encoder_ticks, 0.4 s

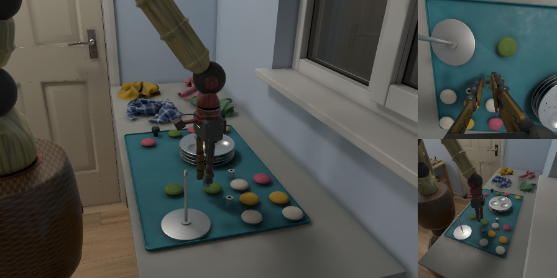R joints 22 15 32 98 -1 35 -15, 520 -194 84, 0 -1 -100, 10 99 -1, 18. Torso joints 184. Base. Camera 94 -964 617, 44 79 -43, 88 -48 3
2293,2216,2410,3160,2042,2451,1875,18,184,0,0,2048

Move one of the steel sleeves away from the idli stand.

2191,2203,2428,3185,2051,2423,1970,11,184,0,0,2048
